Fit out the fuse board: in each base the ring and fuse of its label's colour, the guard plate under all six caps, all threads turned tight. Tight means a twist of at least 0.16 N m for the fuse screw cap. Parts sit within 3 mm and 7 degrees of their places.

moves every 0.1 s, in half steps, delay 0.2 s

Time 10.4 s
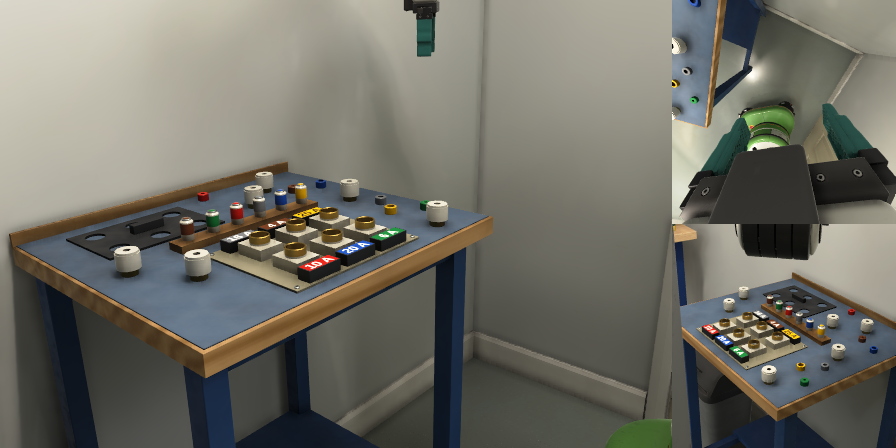C520 R547535612500600500520500598094e516485536

hold
B501502500
B505508500
B509517500
B514526500
B518533500
B522539500
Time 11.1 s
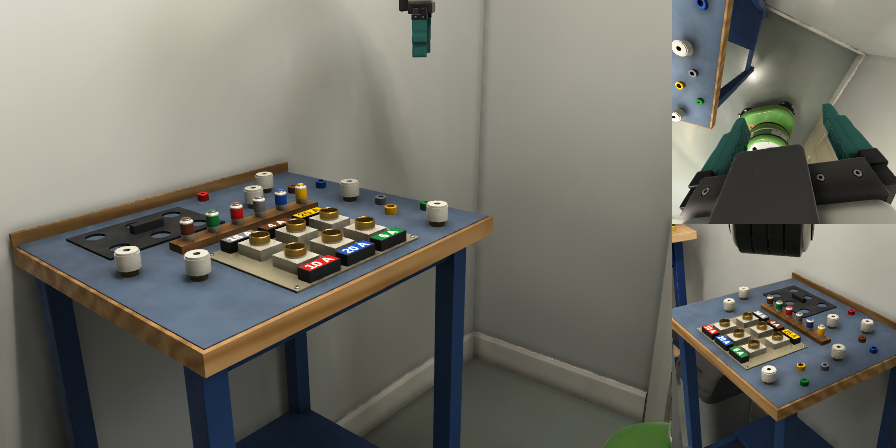C520 R542535606500600500520500598094e511485530

B525545500
B528551501
B530555501
B532557500
B533559500
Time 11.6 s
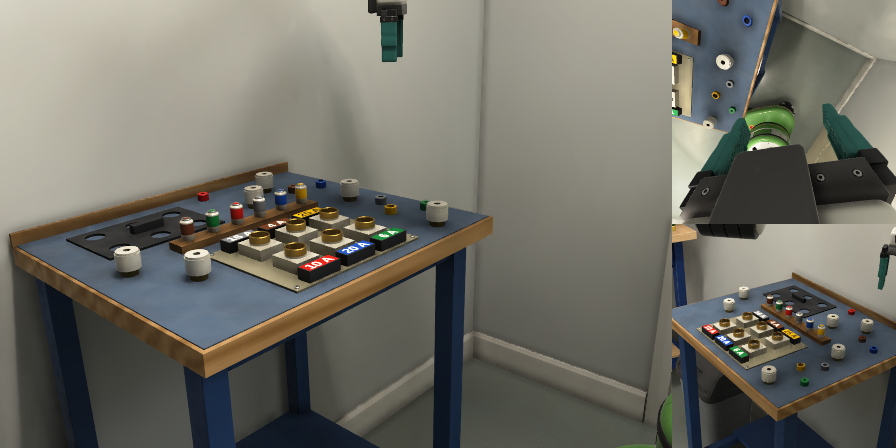C520 R525535586500600500520500598094e496485512

B533559500
B532558500
B531556501
B530553501
B527549500
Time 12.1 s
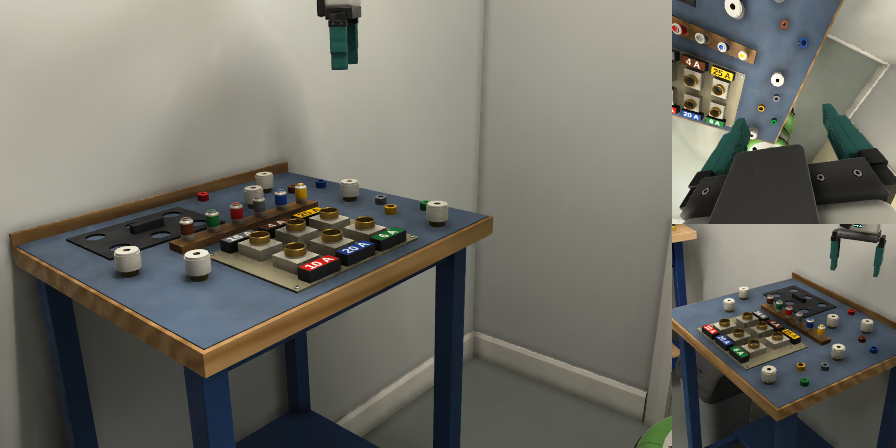C520 R499535555500600500520500598094e468485479

B523543500
B520536500
B516529500
B512521500
B507513501
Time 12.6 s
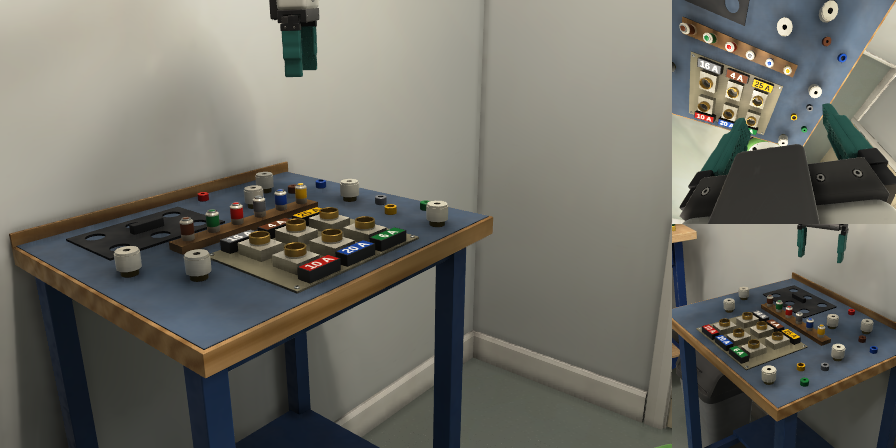C520 R483535537500600500520500598094e454485462

hold
hold
hold
hold
hold
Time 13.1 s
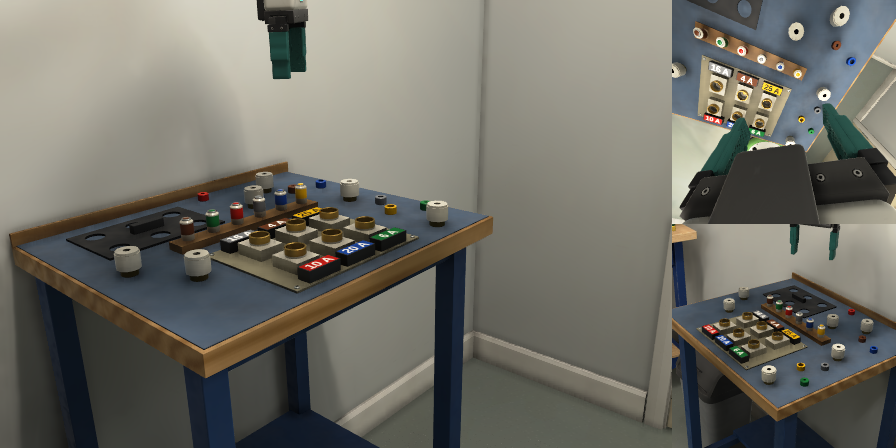C520 R480535533500600500520500598094e449485456

hold
R499524518500510500460
R496550539500520500460
R493574558500526500460
R491588566500526500460
R491596573500526500460e516542562
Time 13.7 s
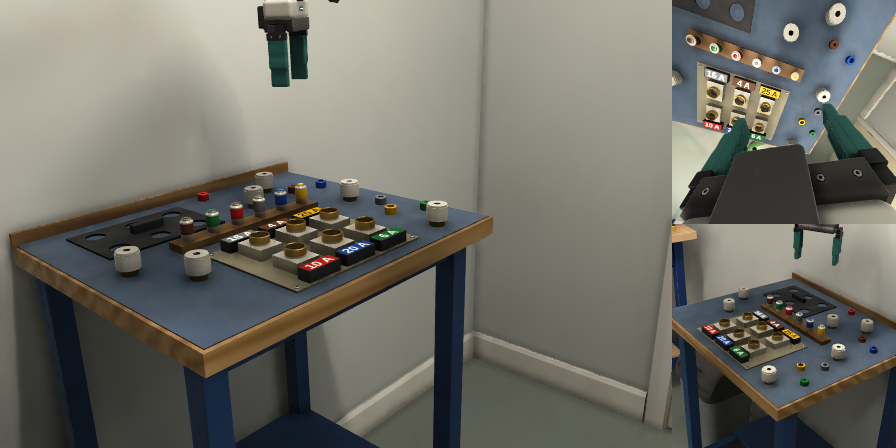C520 R479540536500600500527500596093e449488460

R492598576502526501460e520538564
R490598575502526501500e525540566
R491598573502524501500
R491596573502524501500
R492592571502526501500
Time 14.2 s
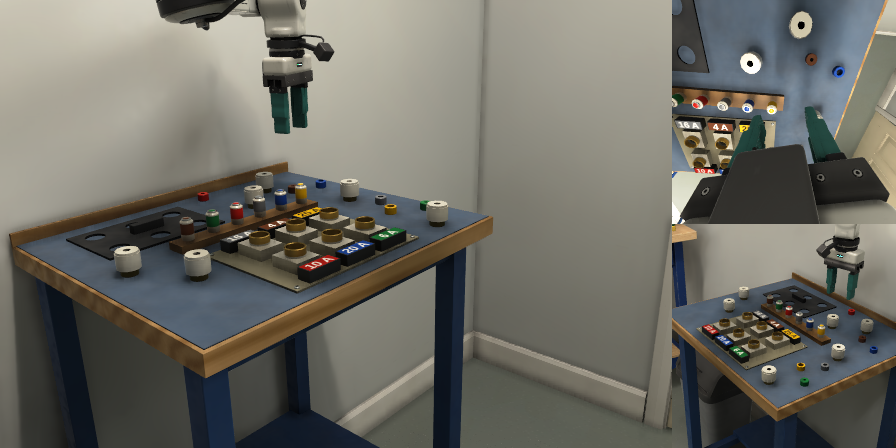C520 R477567557500600499551500586043e456502480

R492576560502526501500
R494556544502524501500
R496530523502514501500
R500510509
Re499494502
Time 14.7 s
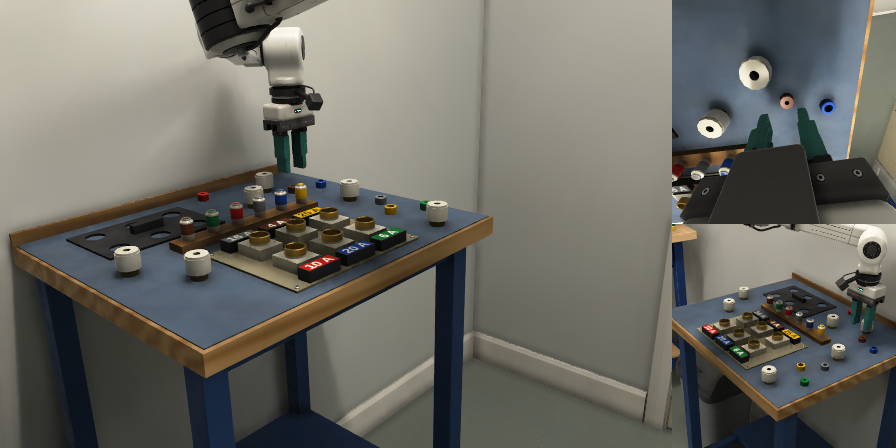C520 R475586571500600499567500574035e464510492

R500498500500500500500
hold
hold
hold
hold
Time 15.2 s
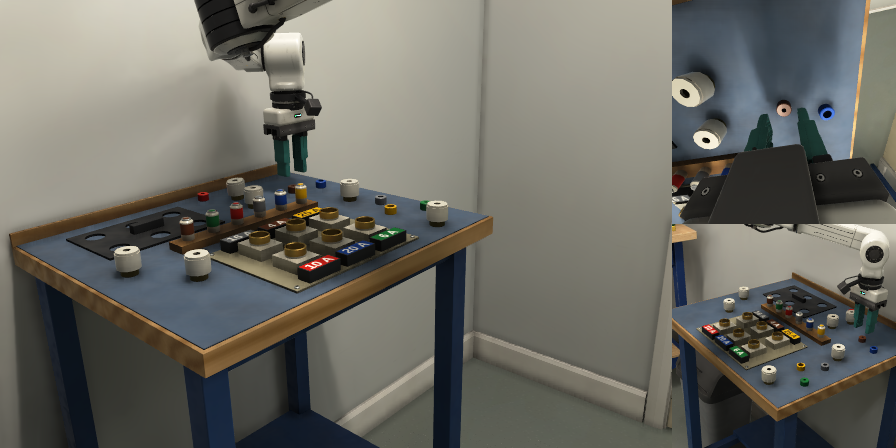C520 R475588573500600500569500572035e464509493

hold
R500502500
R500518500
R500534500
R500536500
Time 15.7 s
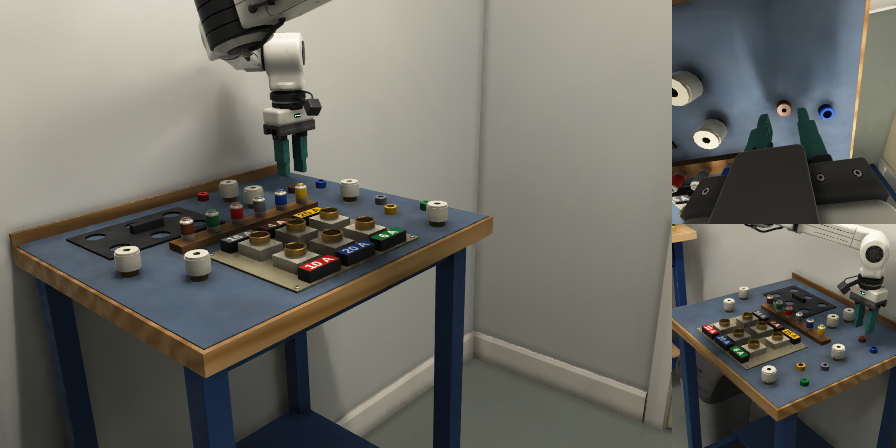C520 R475588573500600500569500573035e465510493

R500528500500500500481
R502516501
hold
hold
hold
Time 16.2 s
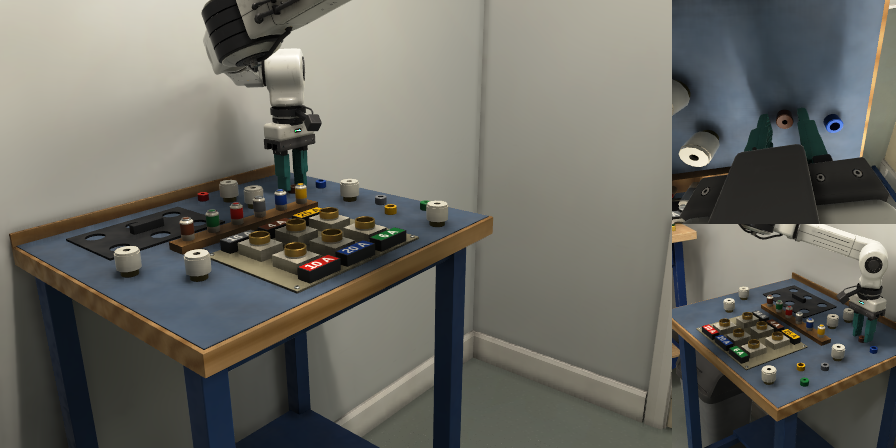C520 R475595573500600500569500573035e467513494

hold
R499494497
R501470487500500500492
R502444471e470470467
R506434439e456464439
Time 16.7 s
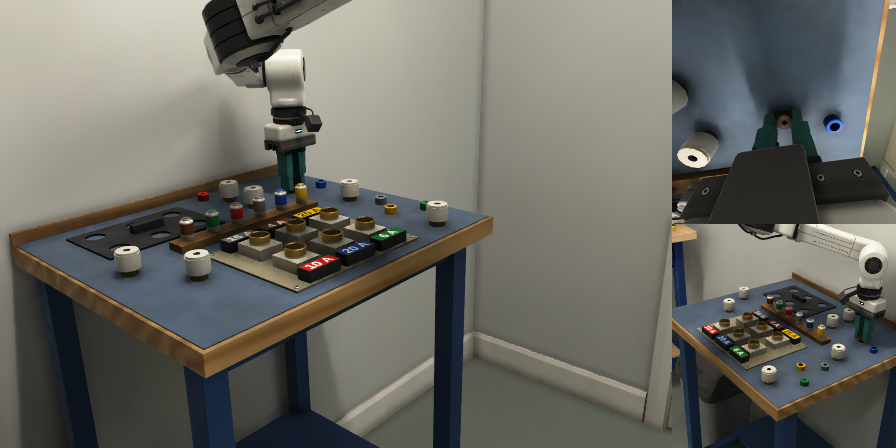C520 R475594572500600500569500572021e466513492

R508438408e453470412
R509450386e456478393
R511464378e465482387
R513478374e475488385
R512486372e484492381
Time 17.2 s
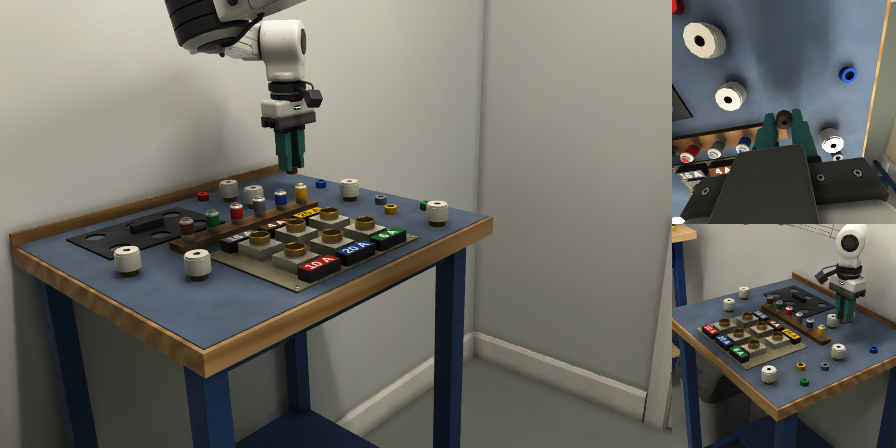C520 R476580554500600501569500572021e456506475

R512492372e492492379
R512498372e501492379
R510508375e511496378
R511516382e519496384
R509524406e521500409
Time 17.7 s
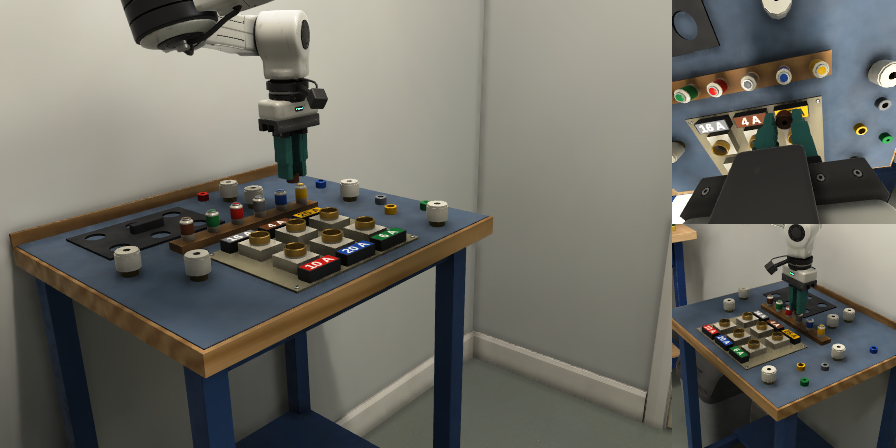C520 R479577521500600500569500572021e452503444

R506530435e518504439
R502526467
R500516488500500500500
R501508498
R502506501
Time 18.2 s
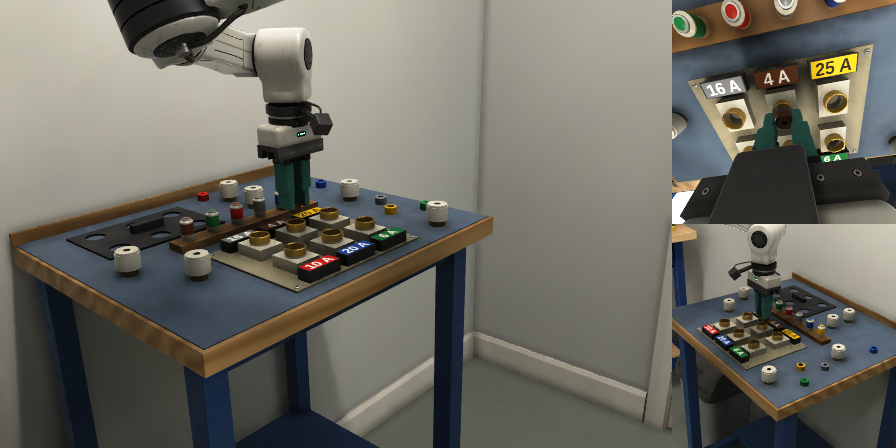C520 R481583500500600500569500572021e457504423

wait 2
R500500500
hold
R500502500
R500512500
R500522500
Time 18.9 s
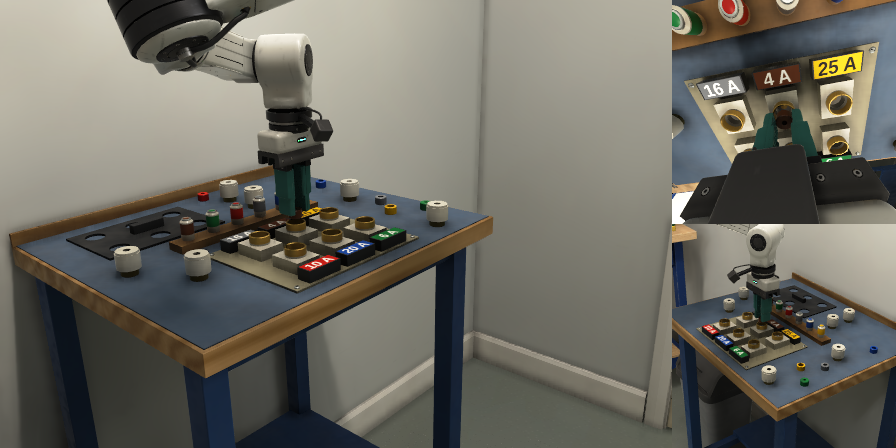C520 R481585499500600500569500572021e457505423

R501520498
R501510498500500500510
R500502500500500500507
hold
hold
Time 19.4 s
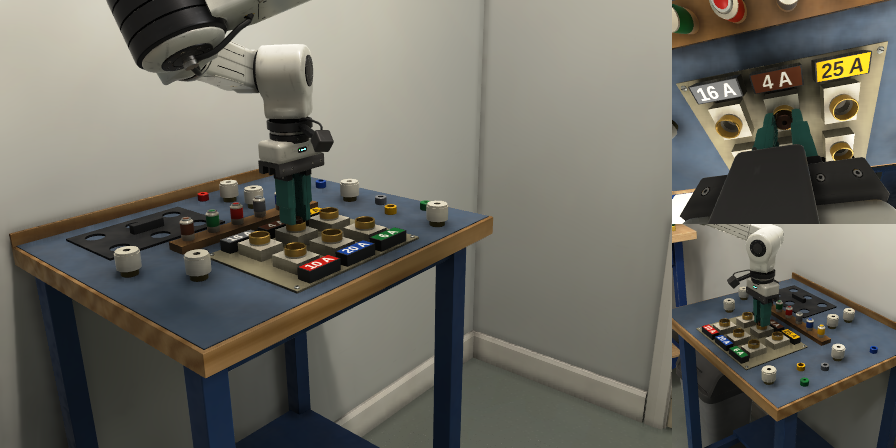C520 R481589499500600500569500572021e458507423

R501494503
R502472517
R504450539500500500506
R507450577e475486578
R510464609e474494616
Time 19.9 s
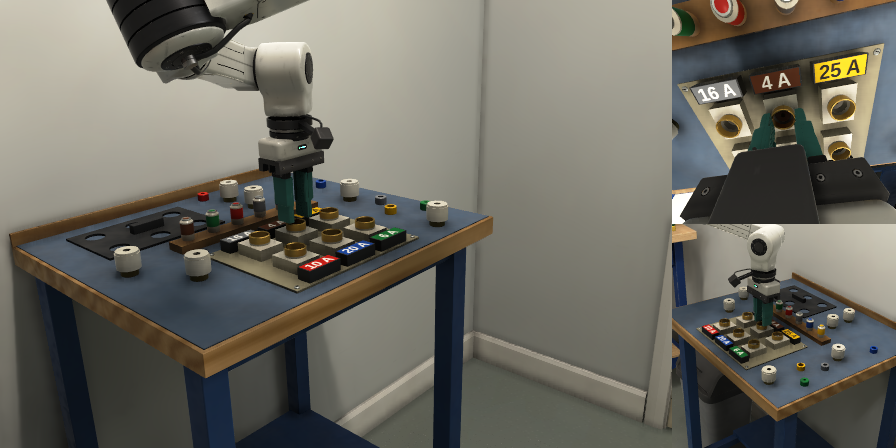C520 R481586501500600500569500573028e457507424

R513484629
R513498633
R513508633e508516633
R513514633e517510631
R513518633e528510627
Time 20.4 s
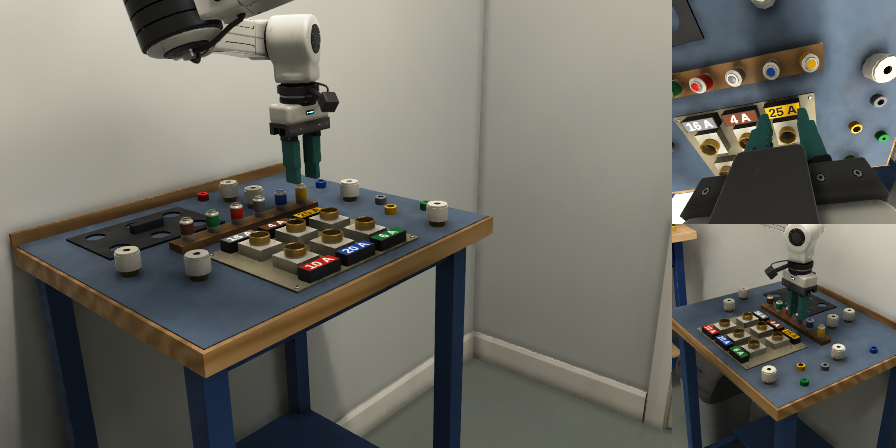C520 R484579528500600500569500572034e453507453

R511522632e538512622
R510526629e547512618
R509528624e552510612
R508524605e551506593
R505518578
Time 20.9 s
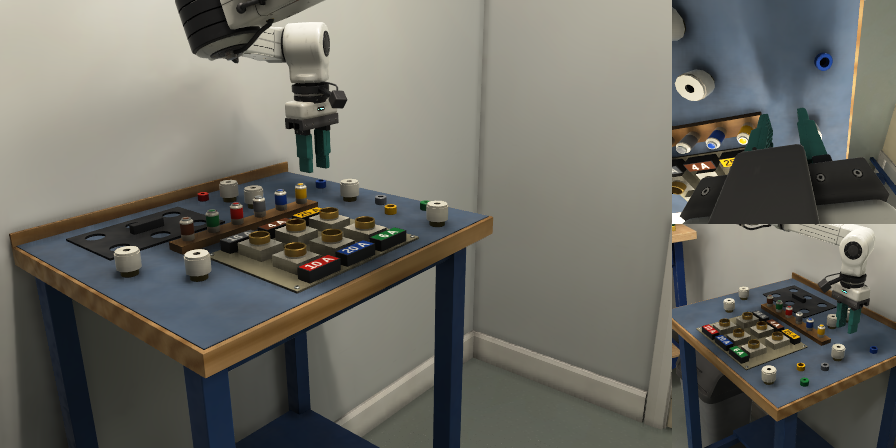C520 R487584563501600499569500573034e461510487

R502510542
hold
R497500501
hold
hold
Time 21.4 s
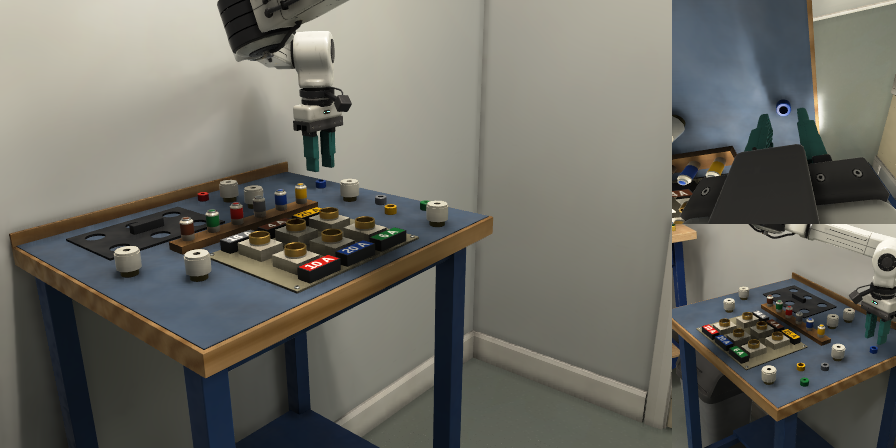C520 R489588580500600500569500572034e471511502

hold
hold
R498498499
hold
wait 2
R502518501
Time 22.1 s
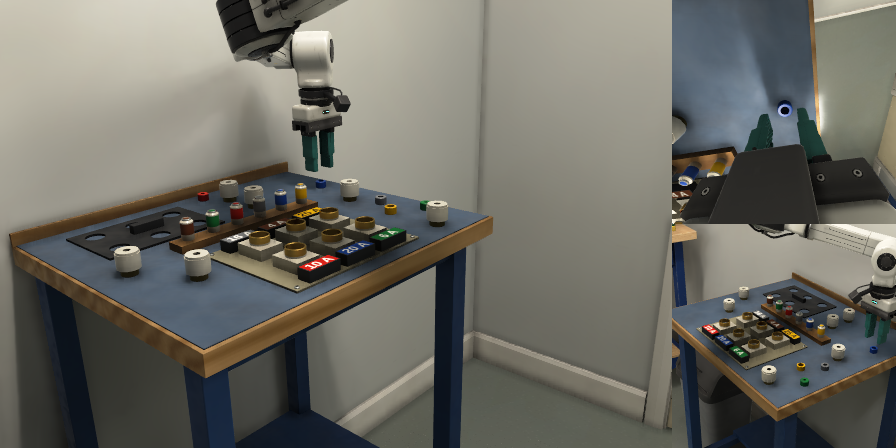C520 R488588580500600500569500572034e470511502

R502536501
R500538500
R500528500500500500481
R500516500
hold
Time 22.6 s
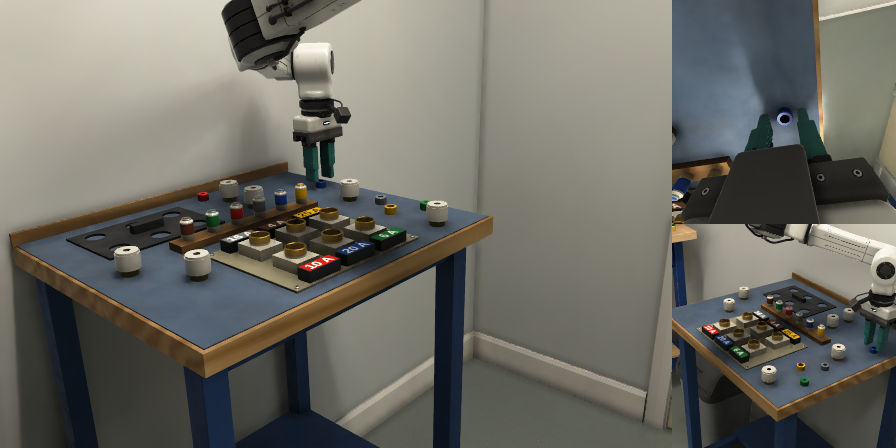C520 R488594581500600500569500572034e472514502

hold
hold
hold
R502494497
R503472483500500500493
R503448463e464474466
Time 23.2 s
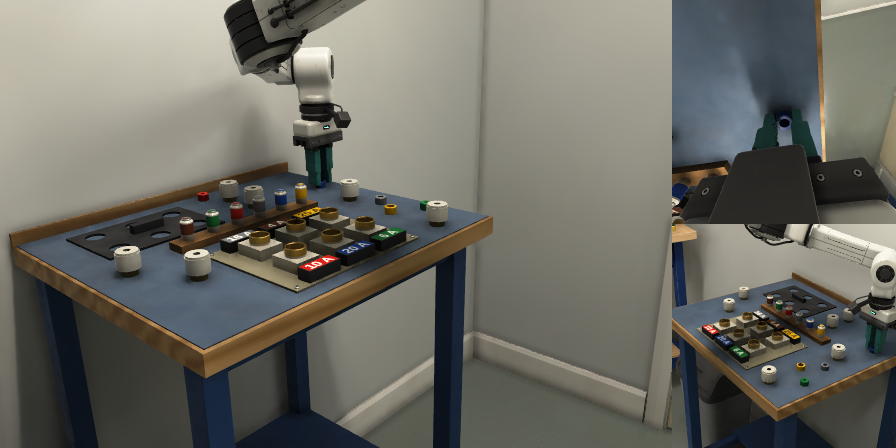C520 R489595581500600500569500572021e473515502

R504442427e446472436
R507452392e443482409
R508466374e447490393
R511476369e457494389
R512486367e466498388
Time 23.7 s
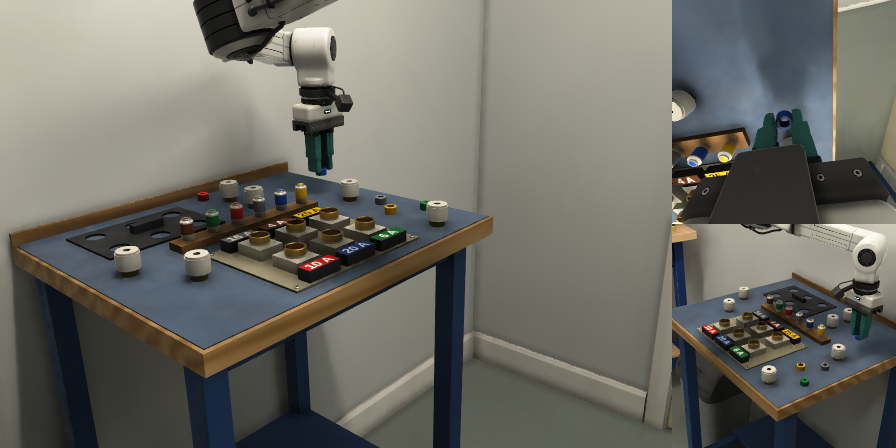C520 R489585566500600501569500572021e463510489

R511492364e476498383
R511498364e482496380
R511500364e491494381
R510504366e497490377
R510506366
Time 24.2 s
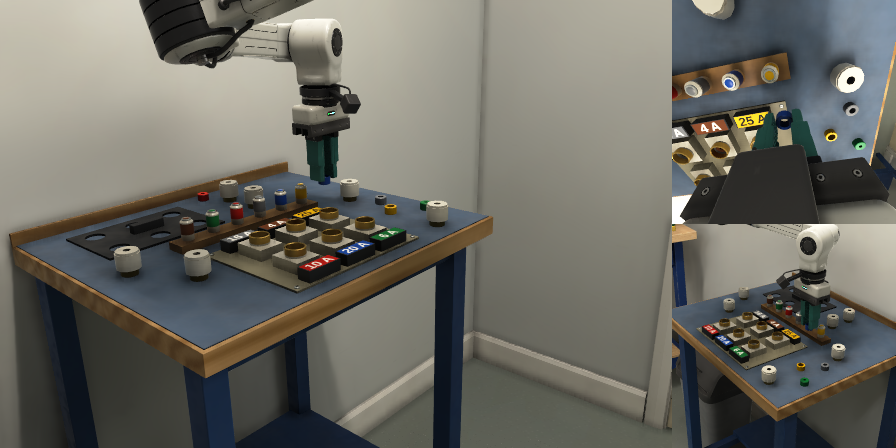C520 R492581531500600501569499572021e454509458

R509508368
R511508373e523478376
R508508395e525474397
R505508421e523478421
R504508456
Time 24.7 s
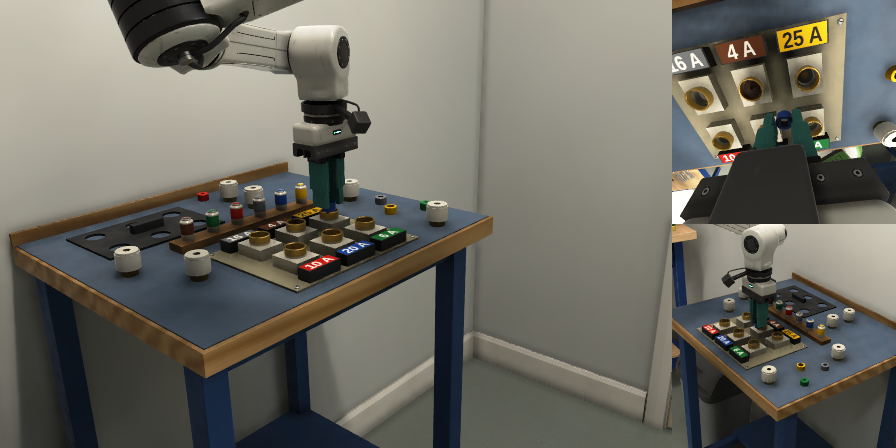C520 R494583496500600501569500572021e457505425

R502510485
R500510500
R500508500
hold
hold
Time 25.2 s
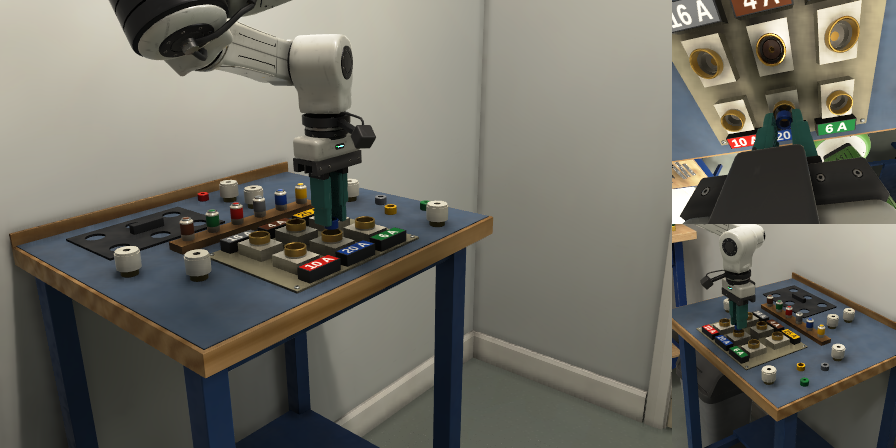C520 R495585485500600500569500572021e460503414

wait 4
R502500501
hold
hold
hold
R500508500
R499516502
R499516502
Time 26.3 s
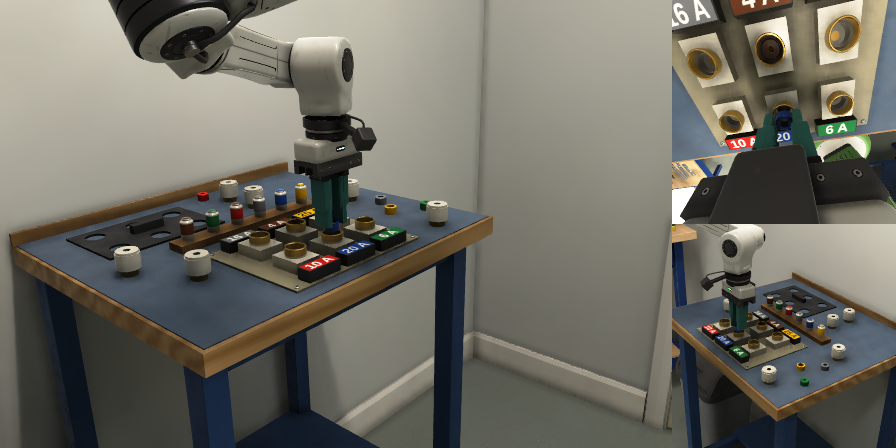C520 R495586485500600500569500572021e460504414

R500508500500500500510
R500502500502500501507
hold
R500500500500500500500
hold
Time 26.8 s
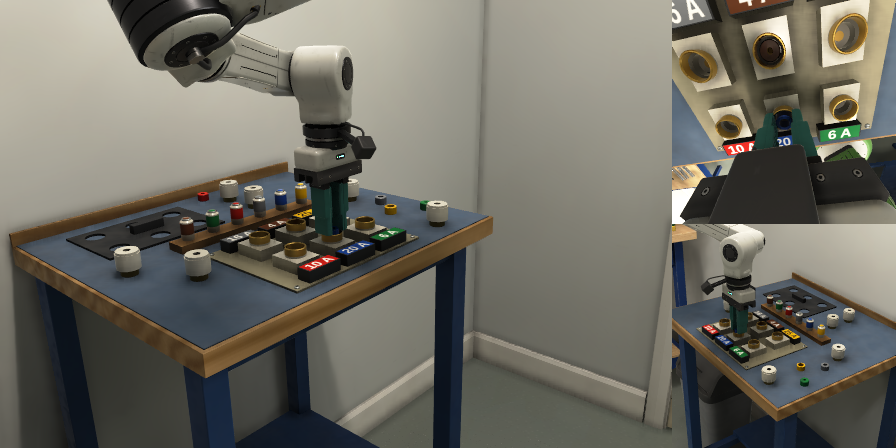C520 R495589486500600500569500572021e461506414

hold
R502494501
R511474513
R523454529500500500506
R548460559e476520588
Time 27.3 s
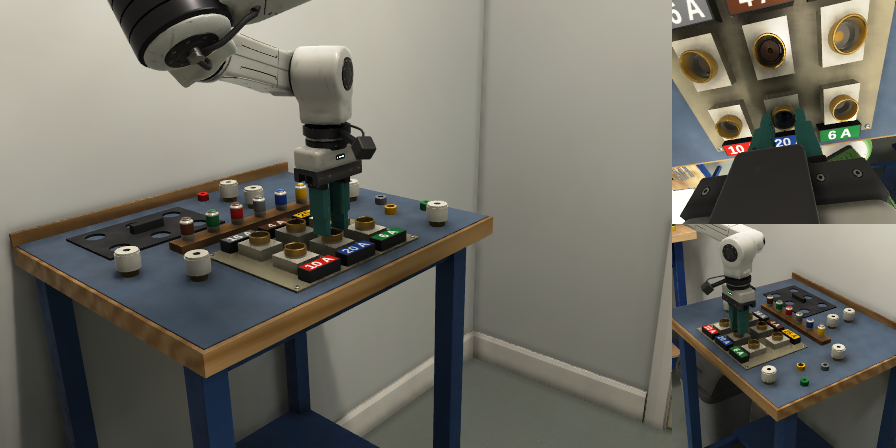C520 R496588486500600500569500572028e460505415

R570480587
R583498601
R585506602
R585512602e524560655
R583516601e535550650
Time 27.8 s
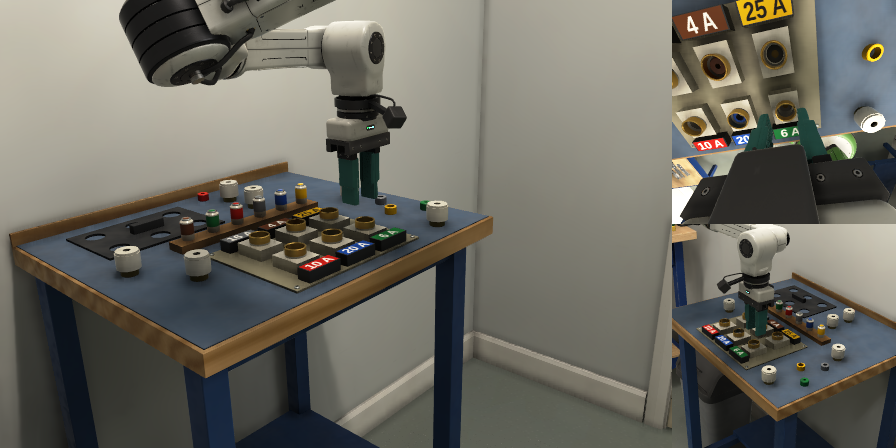C520 R509581503500600500569500572034e457514439

R582520600e547544638
R579520597e555538622
R565518580e551528597
R549514559e540518568
R525508532
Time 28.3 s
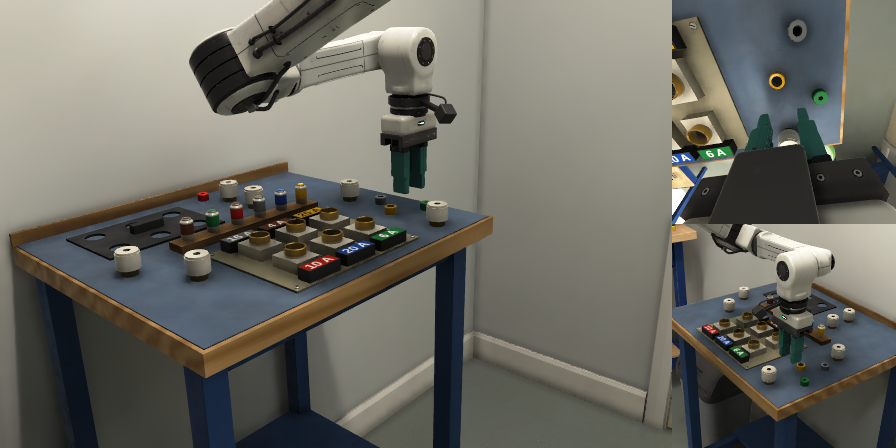C520 R531586529500600500569500572034e467528477

R509502512
hold
hold
R497518501
R497534501
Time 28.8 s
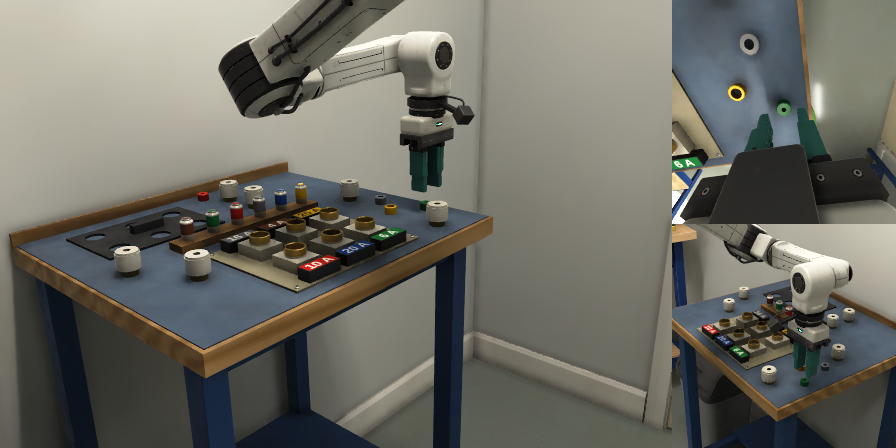C520 R538588537500600500569500572034e473530486

R500538500
R500528500
R500516500
hold
hold
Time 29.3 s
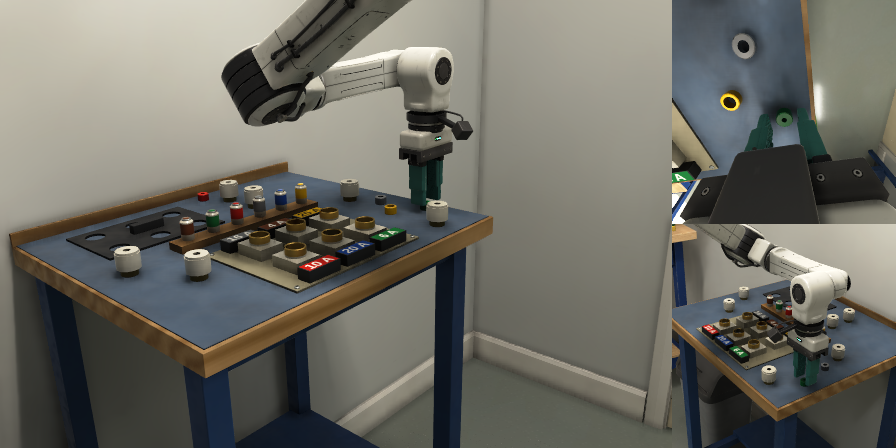C520 R538595538500600500569500572034e474533484

R500500500500500500481
hold
hold
hold
hold
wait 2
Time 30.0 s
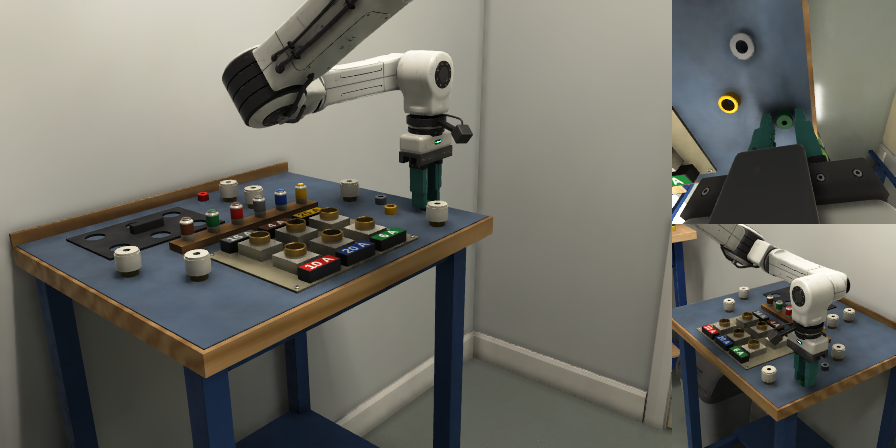C520 R538595537500600500569500572022e474533484

hold
R499496497500500500493
R490478485
R479462472
R464456455e463472456
R452458439e456466439
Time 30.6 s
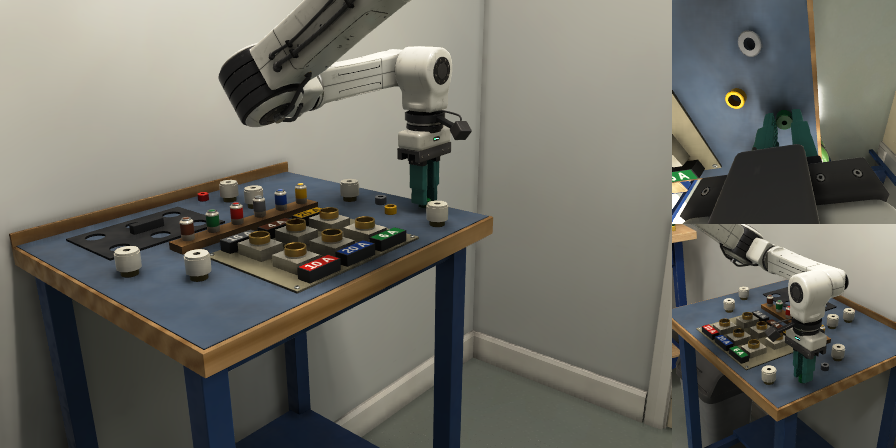C520 R536593535500600500569499572021e473533483

R446464429e457464426
R445470426
R445476426
R445480426
R445486426
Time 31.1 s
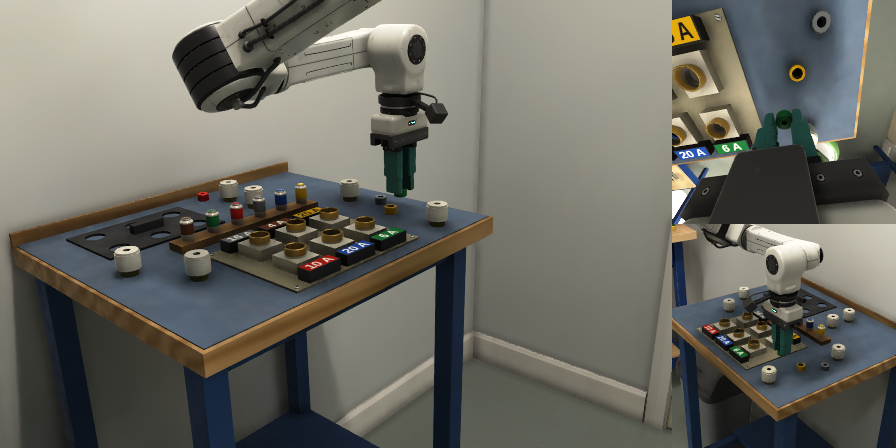C520 R522582517500600501569499572021e460523460

R446494429e483456399
R455508441e492464415
R469520457e500480438
R483520477
R495514493
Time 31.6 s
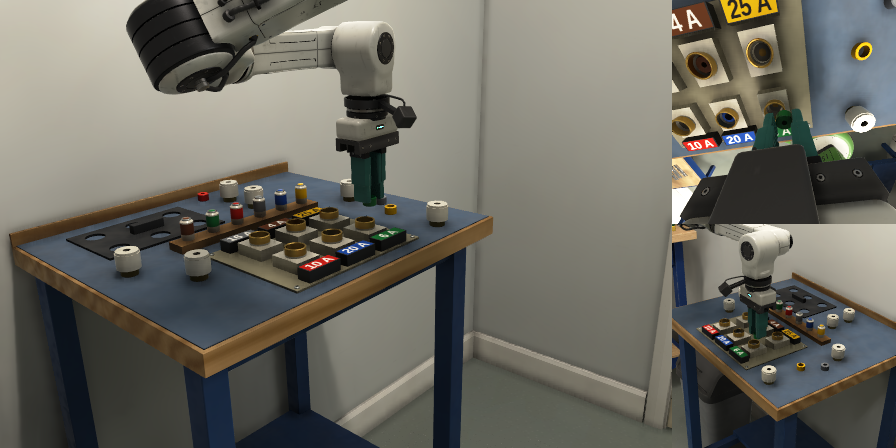C520 R510582501500600500569499572021e457515439

R500510500
R501508503
hold
hold
hold
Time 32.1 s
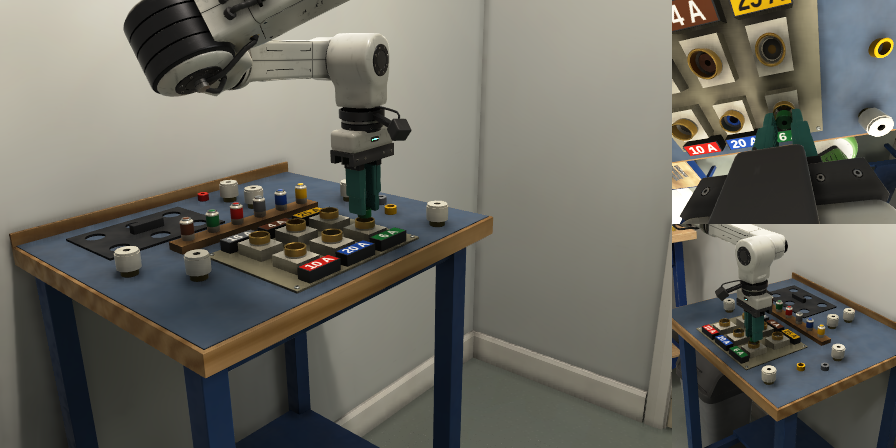C520 R508585499500600500569500572021e457515435

R501510498
R501518498
R500516500
R499506502500500500510
R500502500500500500507
hold
